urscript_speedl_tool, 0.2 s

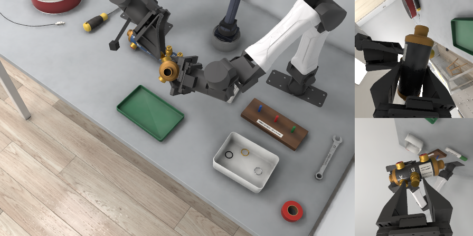R -32 829 715, 72 40 -57, 27 60 76, 42. L 4 856 691, -86 15 49, -23 74 -63, 52. Camera 1836, 2 85 52, 100 -2 0

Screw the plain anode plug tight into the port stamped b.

speedl(in_tool([-0.008, 0.002, -0.002, 0.00, 0.00, -1.92]), a=5) # right
rq_move(127) # right
speedl(in_tool([0.000, 0.000, 0.000, 0.00, 0.00, 0.00]), a=5) # left
rq_move(111) # left
